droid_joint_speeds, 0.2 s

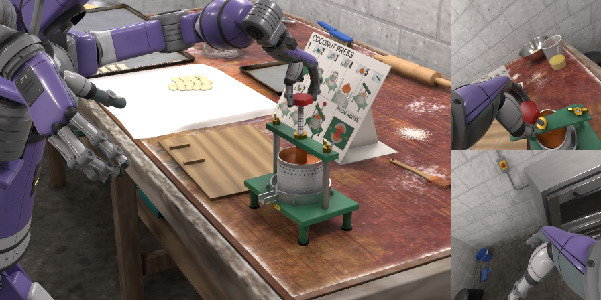R joints 90 131 -28 122 105 -77 114, 302 -459 1325, 72 32 -61, 12 -93 -34, 96, tips 15 -12 123, 21 106 124, 4 106 125, -13 107 122. L joints 111 46 -75 95 52 -102 83, 585 269 1106, 1 -1 -100, -73 -68 0, 49, tips 14 -14 124, 24 -78 125, 6 -78 126, -10 -40 66. Torso joints 462. Base. Camera 470 -1335 1678, -3 92 -40, 100 3 -3

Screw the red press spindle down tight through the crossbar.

[0.00, 0.00, 0.02, 0.00, 0.01, -0.01, 0.01, 0.00, 0.000, 0.000, 0.000, 0.000, 0.000, 0.000, 0.000, 0.000, 0.000, 0.000, 0.000, 0.000, -0.03, 0.15, 0.06, 0.11, 0.06, 0.26, -0.40, 0.66, 0.001, -0.007, 0.000, 0.000, 0.000, 0.000, 0.000, 0.000, 0.000, 0.000, 0.000, 0.000, -0.002, 0.000, 0.000, 0.00]
